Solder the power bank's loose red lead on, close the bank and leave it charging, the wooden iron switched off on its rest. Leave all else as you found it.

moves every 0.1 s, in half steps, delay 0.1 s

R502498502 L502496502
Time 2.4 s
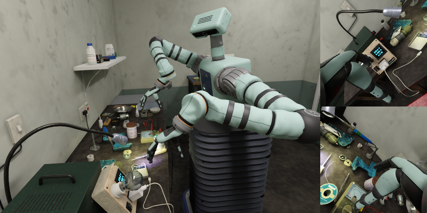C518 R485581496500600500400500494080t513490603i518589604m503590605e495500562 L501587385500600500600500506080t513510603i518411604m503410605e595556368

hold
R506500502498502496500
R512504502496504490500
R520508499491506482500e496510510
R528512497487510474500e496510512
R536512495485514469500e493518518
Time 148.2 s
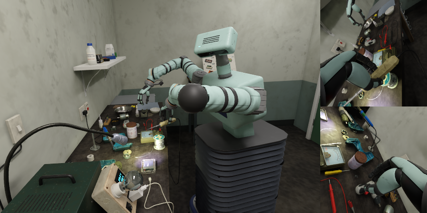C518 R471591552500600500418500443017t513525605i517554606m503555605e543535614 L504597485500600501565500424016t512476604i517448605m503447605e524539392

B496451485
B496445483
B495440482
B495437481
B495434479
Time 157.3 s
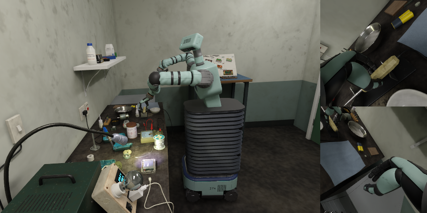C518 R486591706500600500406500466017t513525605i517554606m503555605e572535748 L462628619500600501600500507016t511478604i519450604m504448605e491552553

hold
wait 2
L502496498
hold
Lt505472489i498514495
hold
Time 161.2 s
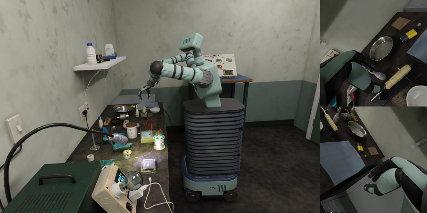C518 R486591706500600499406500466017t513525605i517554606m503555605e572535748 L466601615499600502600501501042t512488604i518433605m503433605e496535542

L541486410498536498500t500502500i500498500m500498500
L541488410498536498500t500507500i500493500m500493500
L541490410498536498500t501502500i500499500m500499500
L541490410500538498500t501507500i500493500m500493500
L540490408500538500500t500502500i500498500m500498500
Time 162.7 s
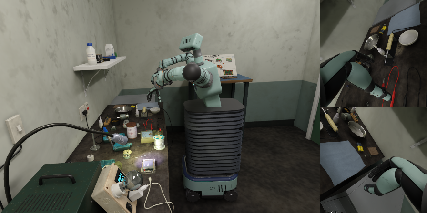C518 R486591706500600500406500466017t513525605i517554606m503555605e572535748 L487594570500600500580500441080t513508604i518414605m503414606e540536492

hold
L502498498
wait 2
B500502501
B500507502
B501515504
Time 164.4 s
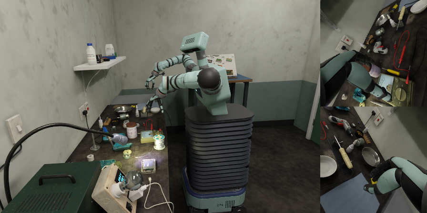C518 R475591649500600499410500457017t513525605i517554606m503555605e557535699 L490595514500600500586500449080t513508604i518414605m503414606e550536441

B503571522
B503570522
B503569521
B503567520
B503565520
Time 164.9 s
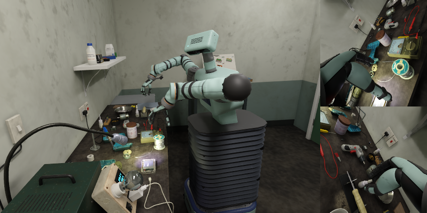C518 R471591600500600500414500450017t513525605i517554606m503555605e548535658 L497595467500600501590500456080t513508604i518414605m503414606e563536400

B502561519
B502556517
B502551515
B502545514
B502538512
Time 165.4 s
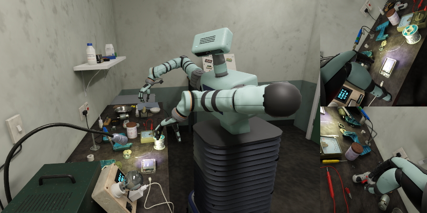C518 R471591559500600500417500444017t513525605i517554606m503555605e544535622 L506595428500600501593500462080t513508604i518414605m503414606e576536365

B502530509
B502523507
B501515505
B500507502
hold
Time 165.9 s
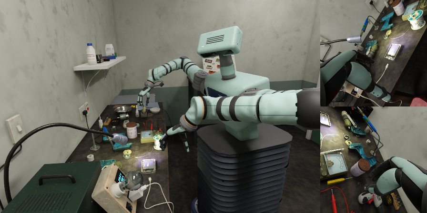C518 R471591539500600500419500441017t513525605i517554606m503555605e542535605 L510595409500600501594500465080t513508604i518414605m503414606e583536350

hold
hold
hold
hold
hold
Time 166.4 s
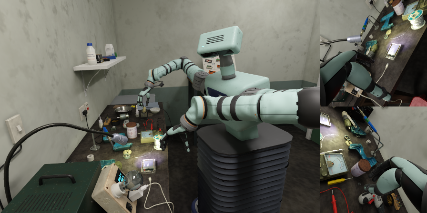C518 R471591540500600500419500441017t513525605i517554606m503555605e542535605 L510594410500600500594500465080t513508604i518414605m503414606e583536349

hold
hold
R500498500
R496498494498500502500
R492498488498500506500
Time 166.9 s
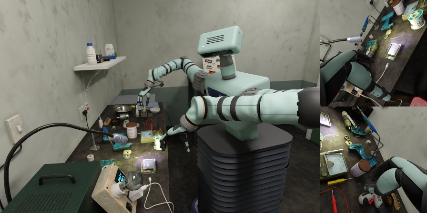C518 R471591540500600500419500441017t513525605i517554606m503555605e542535605 L511594410500600500594500465080t513508604i518414605m503414606e583536349

R485498481496498508500
R477498469492496510500
R472502459488496512500
R472504449485494515500
R476504437479492515500e453516488
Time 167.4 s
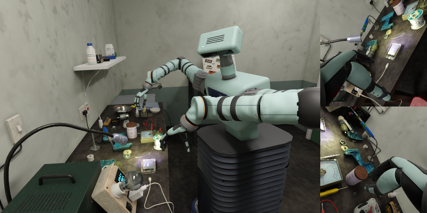C518 R466592533492600494421490439017t513525605i517554606m503555605e536535603 L511594410500600500594500465080t513508604i518414605m503414606e583536349

R481506423470488513500e451530488
R489508414464484511500e449540486
R496504408456480512500e449548484
R508502408448478508500e456564490
R523498413442478502500e468580493
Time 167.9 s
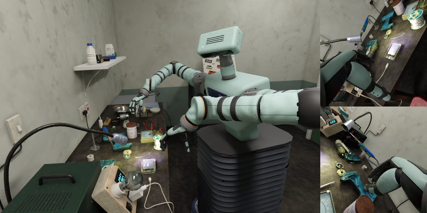C518 R461594510484592464431464437017t513525605i517554606m503555605e524543599 L511595410500600500594500465080t513508604i518414605m503414606e583536349

R535494425438478500500
R542488442434478499500e494604500
R545480464434478499500e510614500
R540474488438484506500e530628501
R525472517443496516500e552638498
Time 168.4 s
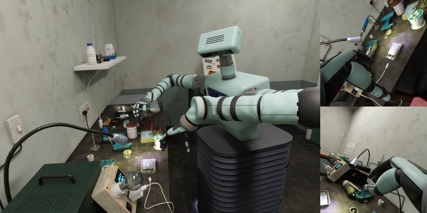C518 R470591491497558418443432454017t513525605i517554606m503555605e520568598 L510594410500600501594500465080t513508604i518414605m503414606e584536349

R508476552449510524500e580640495
R497488588459524526500e608632490
R495508624469538525500e632616487
R502528652483548523500e647594482
R517546673497554518500e659570476
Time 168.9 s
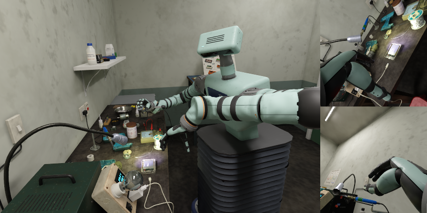C518 R471586508477518404457410493017t513525605i517554606m503555605e545601598 L511594410500600501594500465080t513508604i518414605m503414606e584535349

R535558685508556512500e663544470
R555564686518556505500e659522464
R575564683526554499500e650504458
R593560675532550493500e640486454
R606550658534546489500e624474453
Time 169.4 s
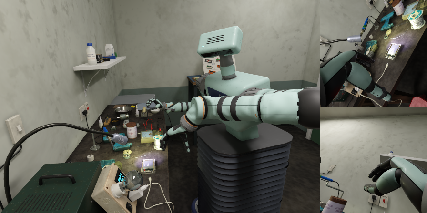C518 R481602558433524430465406502017t513525605i517554606m503555605e589611591 L511594410500600501594500465080t513508604i518414605m503414606e583536349

R612538640533542485500e608468454
R609528618531536483500e590464456
R600516596527530483500e573464461
R587508577523524485500e555468468
R566504555518516487500e541476474
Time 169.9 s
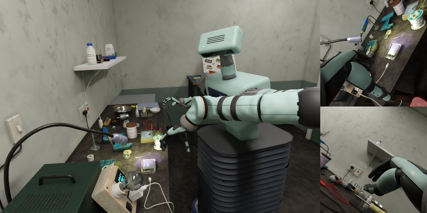C518 R508613595419550468451413490017t513525605i517554606m503555605e617602579 L511594410500600500594500465080t513508604i518414605m503414606e583536349

R543500534512510492500e521486485
R521498515
hold
hold
hold
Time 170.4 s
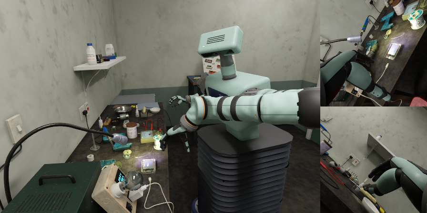C518 R518614603420557480445418486017t513525605i517554606m503555605e623598575 L511594410500600500594500465080t513508604i518414605m503414606e583536349

hold
hold
R500498500
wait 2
R502504498
R507534478498504508500
R512568455497506516500
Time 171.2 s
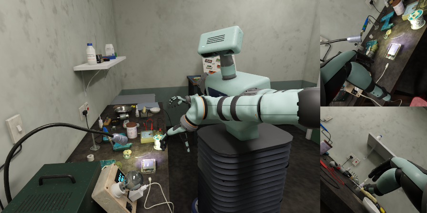C518 R518615603420556480445417486017t513525605i517554606m503555605e622599575 L511594410500600500594500465080t513508604i518414605m503414606e583536349

R514582443497506520500
R514582441497504520500
R512584443495504518500
R510582448497504516500
R498572456498502512500e473530471
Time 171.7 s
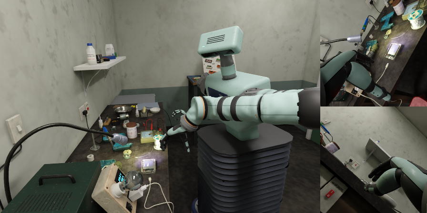C518 R521638587410540483461408493017t513525605i517554606m503555605e619614555 L511595410500600501594500465080t513508604i518414605m503414606e583536349

R485564465498502508500e476520499
R475554477498500504500e477516517
R471544485e475514523
R469538487e475512523
R472534489e475510521
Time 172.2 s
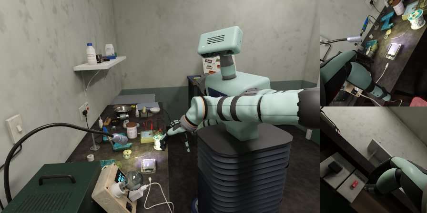C518 R515653580407534484467406494017t513525605i517554606m503555605e612620554 L511594410500600501594500465080t513508604i518414605m503414606e583536349

R484520495e484506513
Re496502504
R500498500
hold
hold
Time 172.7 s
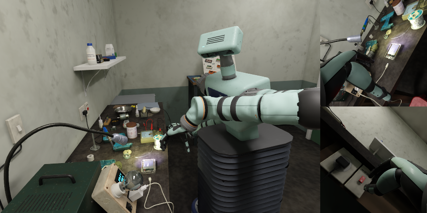C518 R512657578408535484466406494017t513525605i517554606m503555605e608622557 L511595410500600501594500465080t513508604i518414605m503414606e583536349

hold
R490504500e492500510
R480510497e485502521
R476512497498502500500e481504523
R476510497e481504521
R486506499500500500500
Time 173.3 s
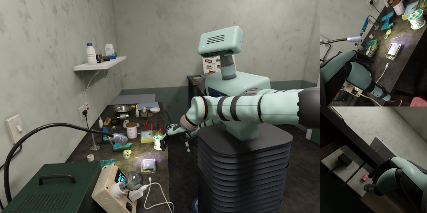C518 R508659578407534484466406495017t513525605i517554606m503555605e605622560 L511595410500600501594500465080t513508604i518414605m503414606e583536349

hold
hold
R502496500
R500498500
R496500500
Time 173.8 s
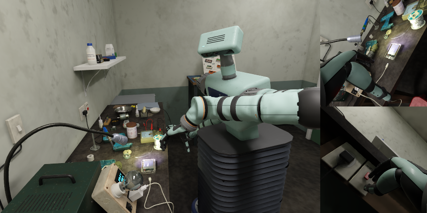C518 R506660577407534484466406495017t513525605i517554606m503555605e604622562 L511595410500600501594500465080t513508604i518414605m503414606e583536349

R492500498e494500510
R490500498e493500514
R492502500e492500510
R492502498e490502506
R490500498
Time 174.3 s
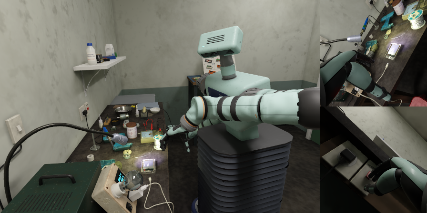C518 R504661577407534484466406495017t513525605i517554606m503555605e602623564 L511594410500600500594500465080t513508604i518414605m503414606e583536349

R490500498
R490502498
R490502500
R490502500i501503500
R500498500i501505501
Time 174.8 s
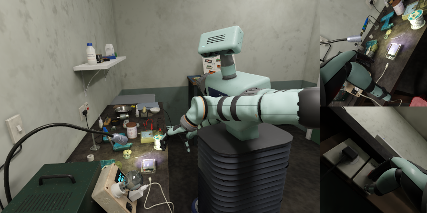C518 R502662577407534484466406495015t513525605i517550605m503555605e600624564 L511594410500600501594500465080t513508604i518414605m503414606e583536349

Ri501507501
hold
Ri500507501
Ri500507502
Ri500508502
hold
R510492502i501509502
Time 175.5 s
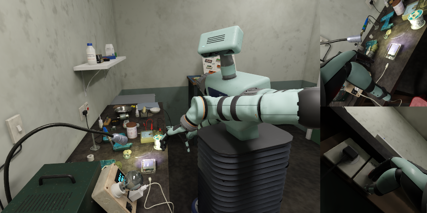C518 R502662577407534484466406495016t513524605i518552604m503554605e600623564 L511594410500600500594500465080t513508604i518414605m503414606e583536349

R528484505
R530486505i501507502e522484507
Ri500498500e510492508
Ri499495499
Ri499494499
